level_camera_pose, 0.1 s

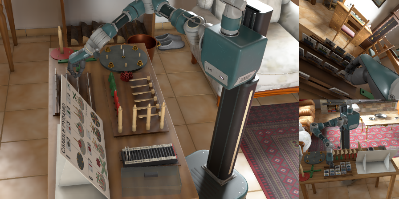R -293 1087 1508, -7 100 -1, -99 -7 -14, 0, tips 15 40 125, 24 54 126, 6 55 125, -10 40 65, -22 40 59. Base. Camera 1155, 3 63 78, 100 -5 0
R427772627493600499401493486000t500500500i500500500m500500500r500500500l500500500 B500500500

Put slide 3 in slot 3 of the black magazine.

R428763625493600499401493486000t501510497i499496499m500495498r500500497l501500498
